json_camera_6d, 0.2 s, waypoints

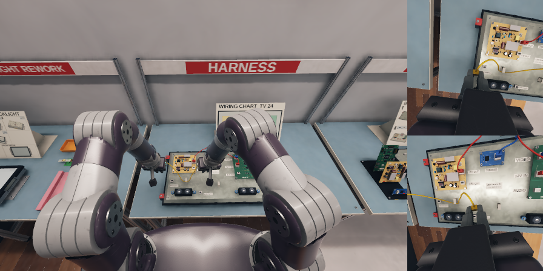R 9 165 814, -16 44 88, 98 -4 20, 12. L -213 166 811, -1 44 90, 100 2 0, 12. Base. Camera 905, 0 -65 -76
{"right": {"position": [0.009, 0.165, 0.814], "rotation": [-0.122, -0.897, 0.425, 0.980, -0.041, 0.195], "gripper": 0.012}, "left": {"position": [-0.213, 0.166, 0.811], "rotation": [0.022, -0.897, 0.442, 1.000, 0.024, -0.002], "gripper": 0.012}, "base": [0.000, 0.000, 0.000]}

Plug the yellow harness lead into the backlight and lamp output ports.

{"right": {"position": [-0.003, 0.139, 0.851], "rotation": [0.008, -0.978, 0.210, 0.994, 0.031, 0.105], "gripper": 0.000}, "left": {"position": [-0.203, 0.151, 0.842], "rotation": [-0.028, -0.977, 0.211, 0.999, -0.021, 0.035], "gripper": 0.000}, "base": [0.000, 0.001, 0.000]}
